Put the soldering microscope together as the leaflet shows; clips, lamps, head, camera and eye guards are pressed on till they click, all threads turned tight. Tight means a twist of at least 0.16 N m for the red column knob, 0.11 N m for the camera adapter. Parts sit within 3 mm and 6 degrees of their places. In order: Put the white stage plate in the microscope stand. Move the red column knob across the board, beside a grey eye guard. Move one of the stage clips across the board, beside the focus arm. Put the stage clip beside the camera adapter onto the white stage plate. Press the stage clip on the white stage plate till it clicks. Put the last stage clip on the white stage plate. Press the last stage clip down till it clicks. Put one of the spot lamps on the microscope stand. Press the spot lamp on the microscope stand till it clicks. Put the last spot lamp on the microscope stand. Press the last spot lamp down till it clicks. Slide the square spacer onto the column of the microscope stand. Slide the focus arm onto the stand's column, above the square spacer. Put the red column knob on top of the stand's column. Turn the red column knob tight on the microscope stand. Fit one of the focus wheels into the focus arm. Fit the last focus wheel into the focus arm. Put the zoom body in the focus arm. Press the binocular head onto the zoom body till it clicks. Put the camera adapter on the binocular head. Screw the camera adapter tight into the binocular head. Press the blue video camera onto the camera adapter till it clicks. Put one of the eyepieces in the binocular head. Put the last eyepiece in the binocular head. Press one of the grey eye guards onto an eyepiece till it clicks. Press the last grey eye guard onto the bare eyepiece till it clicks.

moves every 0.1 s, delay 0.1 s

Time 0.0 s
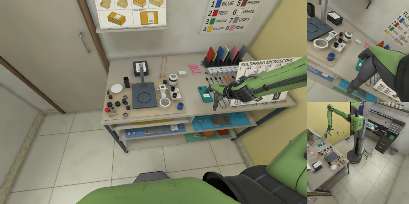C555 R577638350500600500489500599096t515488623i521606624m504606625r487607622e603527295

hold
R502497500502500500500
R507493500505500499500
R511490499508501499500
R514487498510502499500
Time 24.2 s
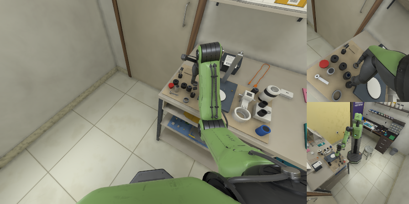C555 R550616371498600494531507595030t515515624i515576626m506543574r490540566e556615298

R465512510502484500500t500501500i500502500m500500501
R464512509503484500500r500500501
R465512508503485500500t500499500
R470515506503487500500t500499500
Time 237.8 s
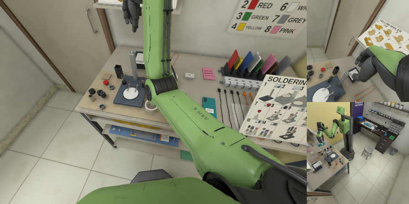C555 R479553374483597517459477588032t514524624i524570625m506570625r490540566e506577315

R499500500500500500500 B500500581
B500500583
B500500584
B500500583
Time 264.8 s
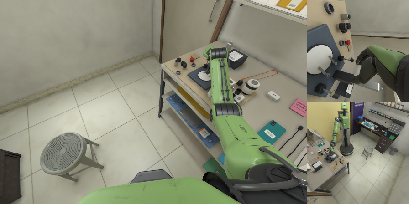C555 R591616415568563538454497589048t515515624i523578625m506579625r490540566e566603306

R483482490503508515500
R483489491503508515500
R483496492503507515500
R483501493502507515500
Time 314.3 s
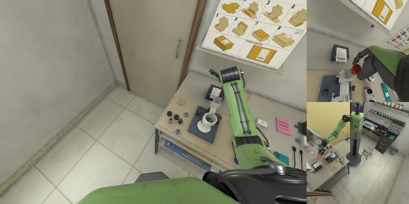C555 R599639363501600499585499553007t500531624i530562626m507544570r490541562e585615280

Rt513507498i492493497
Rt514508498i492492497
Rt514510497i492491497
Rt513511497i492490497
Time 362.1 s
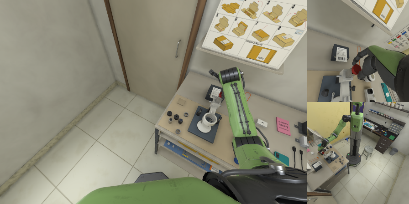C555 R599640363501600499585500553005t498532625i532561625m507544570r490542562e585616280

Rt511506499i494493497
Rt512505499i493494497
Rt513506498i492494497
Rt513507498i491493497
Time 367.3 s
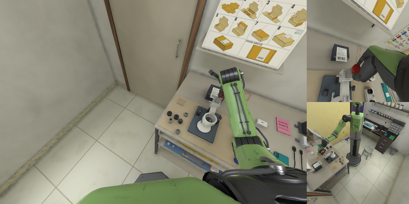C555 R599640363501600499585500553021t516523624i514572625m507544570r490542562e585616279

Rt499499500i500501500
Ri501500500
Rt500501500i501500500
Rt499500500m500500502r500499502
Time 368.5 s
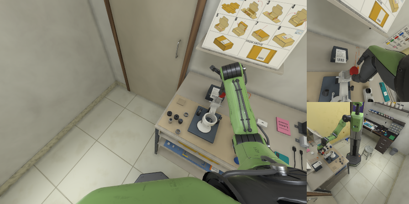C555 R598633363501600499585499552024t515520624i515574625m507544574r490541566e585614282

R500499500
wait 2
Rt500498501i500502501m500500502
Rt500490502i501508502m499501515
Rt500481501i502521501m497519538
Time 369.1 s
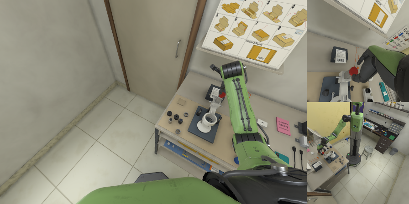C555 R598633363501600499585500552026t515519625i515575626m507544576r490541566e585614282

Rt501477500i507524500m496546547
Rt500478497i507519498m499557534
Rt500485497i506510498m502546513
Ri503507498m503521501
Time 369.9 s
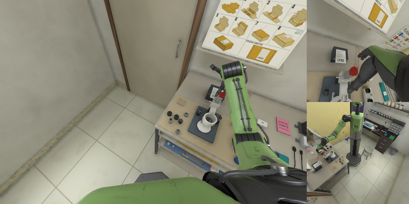C555 R598633363501600499585500552096t515488623i523606624m506606625r490541566e585614282

R494500498501499500500t500515501i500491501m500489500
R487499496502496500500t500516501i500487501m500488500
R479498492503492499500t500513500i500486500m500488500
R473496489504490499500t500512500i500489500m500488500
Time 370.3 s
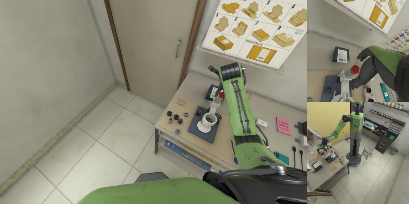C555 R593633361502600502582498557075t515504624i523592625m506594625r490541566e584616279

R466499487505488500500t500507500i500488500m500488500
R460504486505486501500t500507500i500489500m500488500
R460515493505486503500t500506500i500495500m500495500
R464527505504488506500t500504500i500496500m500495500
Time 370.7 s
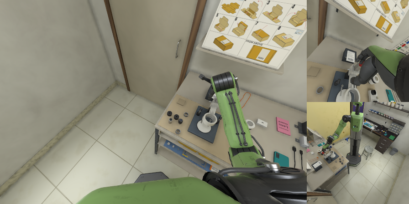C555 R579633356501600509571494570054t515512624i523580625m506581625r490541566e582621273

R467535512503490507500t500502500m500499500
R469538513503492507500t500499500i500499500
R469538511503493507500t500502500i500499500m500499500
R469538509503493508500t500501500i501500500
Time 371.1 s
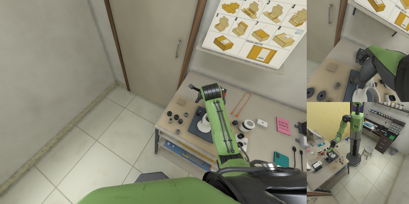C555 R565648361489599512561497579050t515514624i523578625m506579625r490541566e572628267

R468537507503494507500
R466537505503494507500
R465535502504495507500
R465534500504495507500
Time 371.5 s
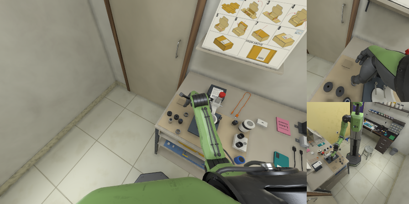C555 R549666363476596515552500585048t515515624i524578625m506578625r490541566e558633262

R465533499504495507500
R465532497504496507500
R470529497503497506500
R477527497502498504500
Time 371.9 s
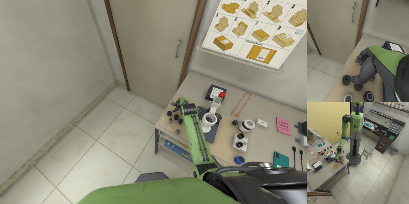C555 R535678363467592518547500588048t515515624i524578625m506578625r490541566e551635259

R484523497502498503500
R490519497501499502500
R495511498
R498504500
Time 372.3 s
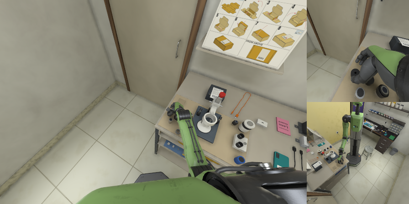C555 R529688362462591519545500589048t515515624i524578625m506578625r490541566e545636257

hold
hold
R500506500
R501513501501500500500
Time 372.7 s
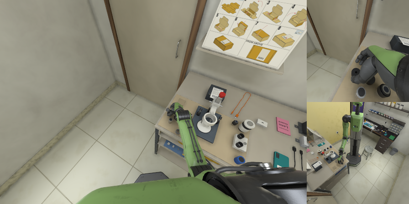C555 R529689362462591519545500589048t515515624i524578625m506578625r490541566e545636258

R501515501
R501512500
R500509500
R500506500
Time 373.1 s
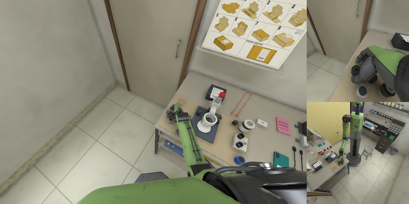C555 R529695362462590520545500589048t515515624i524578625m506578625r490541566e545636259

R500503500
hold
hold
Rt500504500i499495500m500496500
Rt500505500m500495500
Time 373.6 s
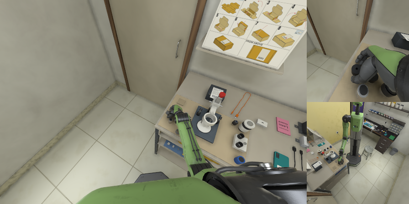C555 R529695362462591520545500589047t515516624i524577625m506578625r490541566e545636259

Ri500495500m500495500
Rt500504500i500495500m500495500
Rt500504500i500495500m500495500
Ri500495500m500495500
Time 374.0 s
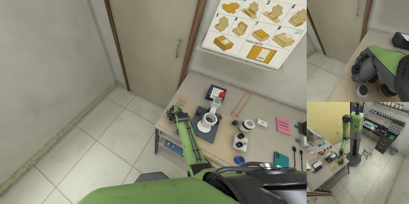C555 R529695362462591520545500589034t516521624i524570625m506571625r490541566e545636259

Rt499504500i500495500m500495500
Rt499500500i500495500m500495500
Rt500502499i500499499m500499499
Rt501507499i499498499m500498499r500500498
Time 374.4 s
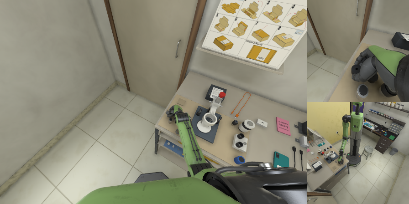C555 R529695362462590520545500589031t515521625i524567626m506567626r490541566e545636259

Rt501513498i499497499m500497499r500500497
Rt501511498m500496499
Rt501510498i500494499m500495498r500500497
Rm500494498r500500497
hold
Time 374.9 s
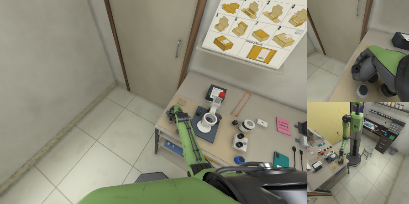C555 R529695362462591520545500589029t516524624i524568625m506568625r490541563e545636259

R500499500r500500497
R501495500499500500500
R503490499499500499500
R507484498498499497500t500510498r500501497
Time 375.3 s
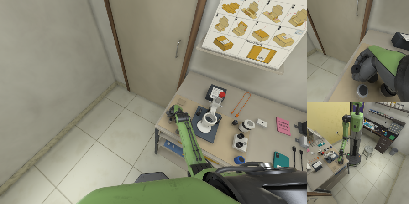C555 R530694362463591519546500589029t516524624i524567625m506567625r490541559e546636259

R511480496496499496500
R517476492493499494500
R521474489491498492500r500501499
R524471485490498490500
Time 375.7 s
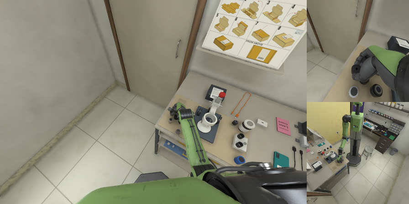C555 R536685359469594512544503590029t515524624i524567625m506567625r490542557e550636258

R526470481489497490500
R525470478488497490500
R523470476488498490500
R520472477490498491500
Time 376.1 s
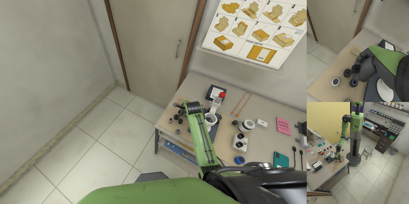C555 R546674352482598497542510590029t515524624i524567625m506567625r490542556e556635258

R517476479491498493500
R512481482492499494500
R509485486494499496500
R505492492
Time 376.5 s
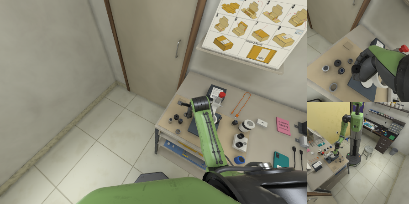C555 R554663342493599484542517589029t515524624i524567625m506567625r490542556e562634258

R502497498499500499500
Rt502511498r500501499
hold
hold
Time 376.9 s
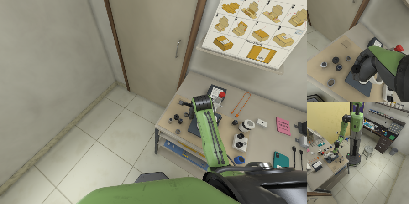C555 R555661340495598482542518589029t516524624i524567625m506567625r490543556e563633258

R499500500 B500500507
B500500518
B500500531
B500500543
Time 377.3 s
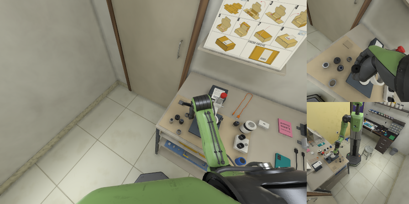C555 R555661340495598482542519589029t516524624i524567625m506567625r490543555e562633259

R499500501 B500500554
B500500562
R499500500500499500500 B500500569
B500500574
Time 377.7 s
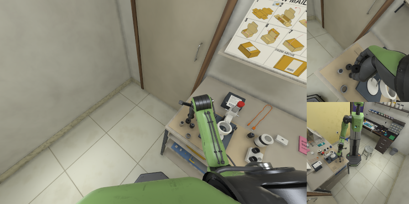C555 R555661340495598482542519589029t516524624i524567625m506567625r490543555e561633260

R499499500t500510498m500496499 B500500576
B500500576
B500500574
B500500570
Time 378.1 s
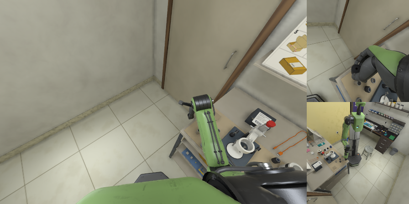C555 R555661340496598482541519589029t516524624i524567625m506568625r490543555e561633260

B500500564
B500500556
B500500546
B500500534
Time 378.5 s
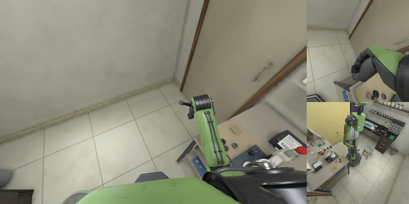C555 R555661340496598482541519589029t516524624i524567625m506568625r490543555e562633259

R501500499 B500500522
B500500509
R501500499500501500500
hold
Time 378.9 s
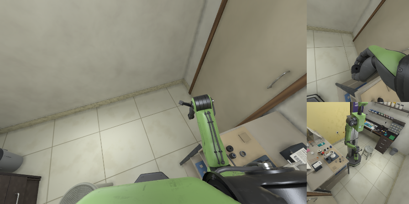C555 R555661340496598482541518589029t516524624i524567625m506568625r490543555e563633258

hold
hold
R506504499498500498500
R515509498496501497500
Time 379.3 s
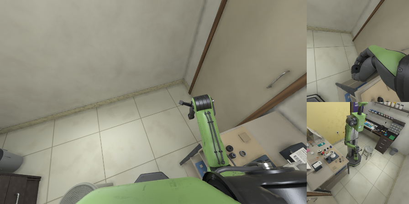C555 R556661340496598481542519589029t516524624i524567625m506568625r490543555e563633258

R522513496494501495500
R528516495493501494500
R535518493491502493500
R541518490489502492500
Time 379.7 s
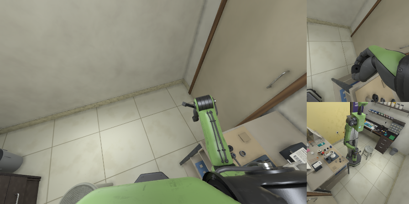C555 R566667337503596472545524586029t516524624i524567625m506568625r490543555e569631259

R544517489489502491500
R545515487489503491500
R546513486490503492500
R546510485490503492500
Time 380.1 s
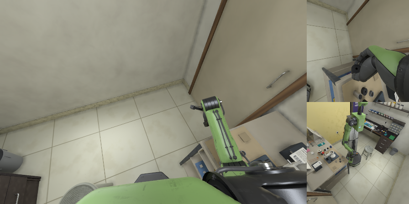C555 R585675332513589456552532579029t516524624i524567625m506568625r490543555e577627260

R546508483490503492500
R546506482490504492500
R545504480490504493500
R545501480490504493500
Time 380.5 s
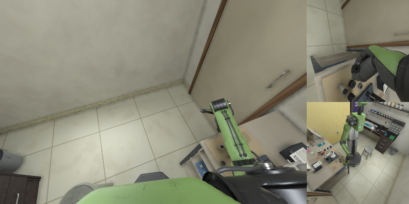C555 R603678325520580444559536572029t516524624i524567625m506568625r490543555e583624261

R545499479490505493500
R544496478490505493500
R543494477491505493500
R543493476491505494500
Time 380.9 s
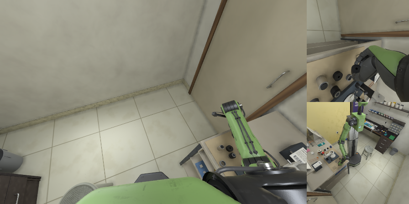C555 R625677315523567429569540560029t516524624i524567625m506568625r490543555e592618262

R542491475491506494500
R540489474491506494500
R539487473491506494500
R538485473492506494500
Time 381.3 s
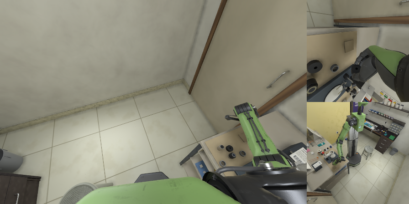C555 R641673305521556420576541550029t516524624i524567625m506568625r490543555e597614263

R535485473492506495500
R531486474492505497500
R524489476493504497500
R516492478494503497500
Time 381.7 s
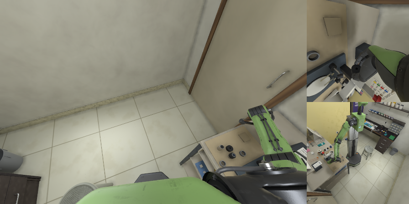C555 R656667293517545412583541537029t516524624i524567625m506568625r490543555e602608263

R509495483496502497500
R505498489499500496500
R502499494
R500500498500500499500
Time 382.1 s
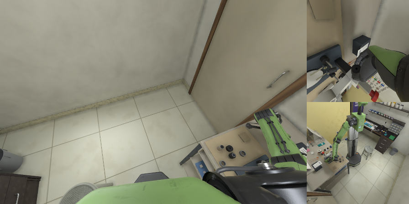C555 R662665286517539409586539533029t516524624i524567625m506568625r490543555e604607260

hold
hold
hold
R500500499499500501500
